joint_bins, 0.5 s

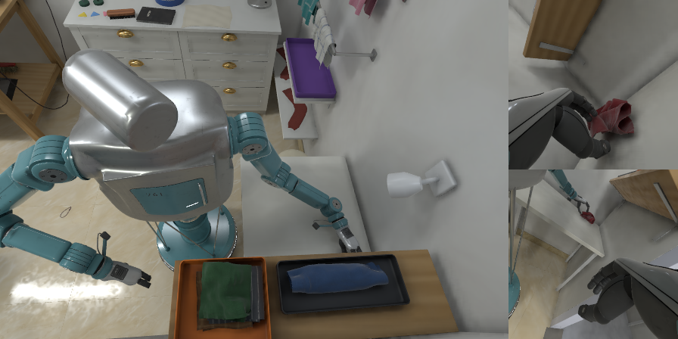R joints 12 63 -48 133 40 -40 2, 304 -163 100, 4 7 -100, 53 85 8, 33, tips 15 23 125, 21 71 126, 4 71 125. L joints 2 20 49 57 117 -44 -110, 401 611 38, 69 15 -71, -69 -15 -71, 49, tips 15 -15 124, 21 -79 125, 4 -79 125. Torso joints 300. Base. Camera 506 111 1079, -48 18 -86, 22 97 8

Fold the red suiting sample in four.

128 128 128 128 128 128 128 87 128 128 128 128 128 128 128 128 128 140 133 125 115 125 129 125 132 128 128 128 128 128 128 128 128 128 128 128 128 128
